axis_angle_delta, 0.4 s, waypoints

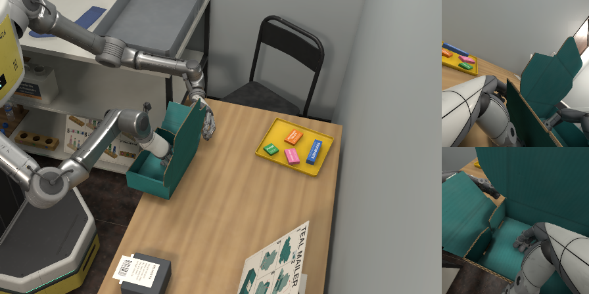R 583 86 798, -34 40 -85, 91 -10 -40, 78, tips 11 1 134, 25 96 136, 7 95 135, -10 92 130. L 684 202 827, -26 -91 -32, -95 30 -10, 104, tips 9 10 133, 25 -111 135, 7 -111 136, -11 -112 131. Base. Camera 1024 -1111 2137, -12 69 -72, 97 22 5

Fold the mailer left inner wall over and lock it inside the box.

right position: -0.1 -0.1 -0.6; rotation: 0.29 0.96 0.00 3.0; gripper: 8.0; thumb: 0.0 0.1 0.1; index: 0.0 0.3 0.0; middle: 0.0 0.3 0.1; ring: -0.1 0.3 0.1
left position: -1.3 -4.0 0.5; rotation: -0.25 0.73 -0.64 8.0; thumb: 0.0 -0.1 0.0; index: 0.0 0.0 0.0; middle: 0.0 0.0 0.0; ring: 0.0 0.0 0.0
base: 0.0 0.0 0.0
